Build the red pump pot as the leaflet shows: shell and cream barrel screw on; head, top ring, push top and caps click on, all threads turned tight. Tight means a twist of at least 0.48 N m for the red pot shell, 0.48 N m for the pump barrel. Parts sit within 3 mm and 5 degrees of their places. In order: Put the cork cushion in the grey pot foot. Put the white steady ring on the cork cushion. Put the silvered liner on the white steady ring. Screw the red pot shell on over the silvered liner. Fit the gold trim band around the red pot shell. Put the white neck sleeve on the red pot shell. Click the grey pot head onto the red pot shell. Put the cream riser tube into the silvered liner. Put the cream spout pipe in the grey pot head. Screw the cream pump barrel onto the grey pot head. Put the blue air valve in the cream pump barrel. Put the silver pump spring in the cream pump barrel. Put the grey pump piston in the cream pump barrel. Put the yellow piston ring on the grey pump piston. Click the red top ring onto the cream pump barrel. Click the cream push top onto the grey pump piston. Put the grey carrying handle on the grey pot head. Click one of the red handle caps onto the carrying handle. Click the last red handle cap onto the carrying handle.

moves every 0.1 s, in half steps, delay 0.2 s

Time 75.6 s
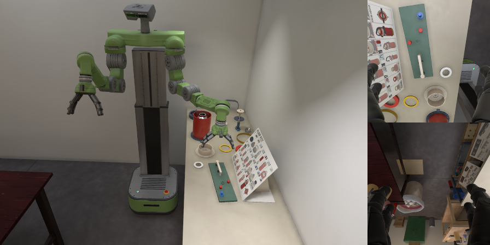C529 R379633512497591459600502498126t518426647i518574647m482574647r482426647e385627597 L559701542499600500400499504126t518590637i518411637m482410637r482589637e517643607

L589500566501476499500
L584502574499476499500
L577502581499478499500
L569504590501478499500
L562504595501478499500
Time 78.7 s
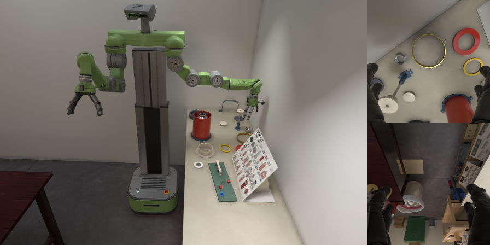C529 R379633512497591459600502497126t518426647i518574647m482574647r482426647e384627596 L636710659500600500440500420126t518590637i518411637m482410637r482589637e560636654

R497522503e501522499 L496522502e501528499
R496534502e501534499 L496532502e501536499
R499544501e501544499 L497542500e501544499
R499552501e501552499 L499552501e503550500
R497556503e501556501 L499556501e503552500
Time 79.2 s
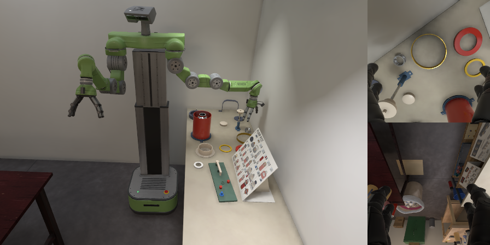C529 R379639513497591459600502497126t518426647i518574647m482574647r482426647e384634596 L636716659500600500440500420126t518590637i518411637m482410637r482589637e560644654

R497554503e501554501 L497554503e503550500
R497548503e500550500 L497546503e501546499
R497544503e501546499 L497542503e501544499
R497544503e501544499 L497540503e501544499
R497544503e501544499 L496542502e501546499
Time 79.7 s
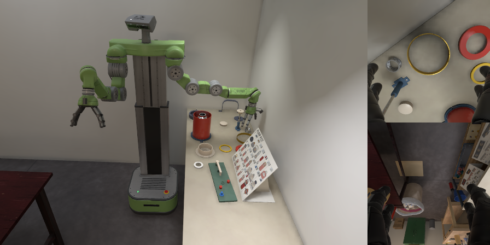C529 R379653512497591459600502497126t518426647i518574647m482574647r482426647e384647596 L636730659500600500440500420126t518590637i518411637m482410637r482589637e560656654

R497542503e501544499 L499542501e501544499
R497544503e500544500 L499544501e503544500
R497546503e501546501 L499546501e503544500
R499546501e501546499 L499544501e501546499
R499544501e501546499 L499542501e501546499
